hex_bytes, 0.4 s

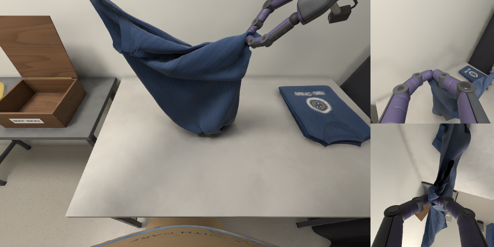R 146 149 364, -50 75 44, -18 41 -90, 0, tips 0 -10 144, 0 7 144. L -232 29 419, 62 25 74, 78 -19 -59, 0, tips 0 8 148, 0 -7 147. Base. Head 0 52. Camera 567, 0 79 62, 100 0 0

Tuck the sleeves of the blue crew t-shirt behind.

71F5EB4FA9E879D75CFFF800800800800800800A1A89277280D8B088AFFF800800800800800800800800800800800
